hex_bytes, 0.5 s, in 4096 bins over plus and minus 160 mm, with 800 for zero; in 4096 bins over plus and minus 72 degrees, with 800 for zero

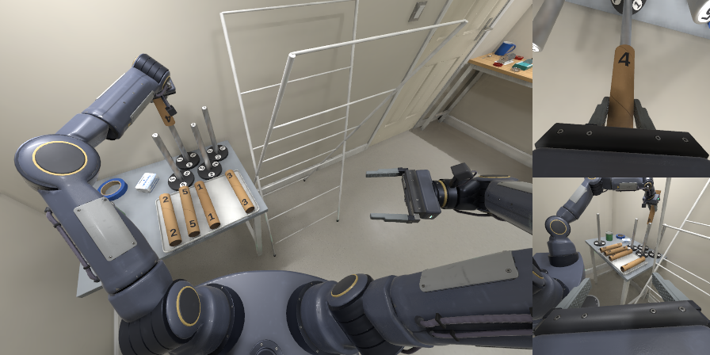R 279 399 264, -92 33 22, 17 -17 97, 110. L -407 347 663, -46 63 63, -81 0 -58, 41. Camera 1419, 0 78 62, 100 0 0

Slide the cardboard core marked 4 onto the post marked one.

800800800800800800000B2F7F8A98800800800A8A
